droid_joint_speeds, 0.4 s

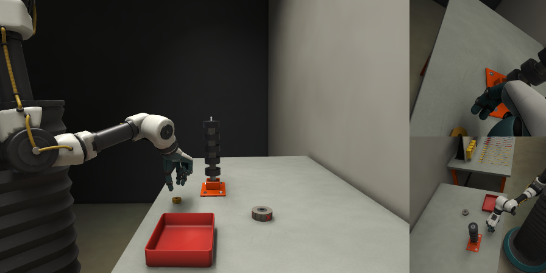R joints -4 7 105 18 -65 -17, 417 -232 65, 0 0 -100, 95 31 0, 45, tips 15 17 124, 24 77 125, 7 77 125, -10 40 66, -21 39 60. Torso joints 462. Base. Camera -146 -886 344, 73 67 -14, 67 -74 -3

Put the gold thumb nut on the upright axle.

[0.00, -0.03, -0.27, 0.02, 0.25, -0.10, 0.54, 0.000, 0.000, 0.000, 0.000, 0.000, 0.000, 0.000, 0.000, 0.000, 0.000, 0.000, 0.000, 0.000, 0.000, 0.000, 0.000, 0.000, 0.000, 0.000]
